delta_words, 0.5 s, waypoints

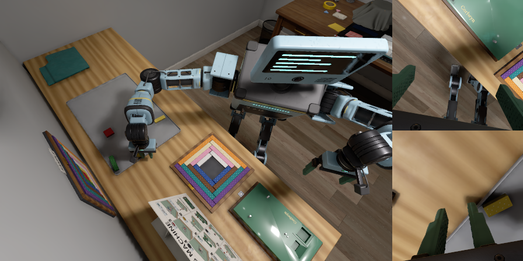R -209 884 414, 1 100 -1, -100 1 -2, 28. L 451 652 237, 0 100 0, -97 0 26, 110. Base. Camera 948, 2 85 53, 100 -3 0

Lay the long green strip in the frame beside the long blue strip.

R left 159 down 13 away 4 ccw 28 tipleft 1 L right 0 B500500500
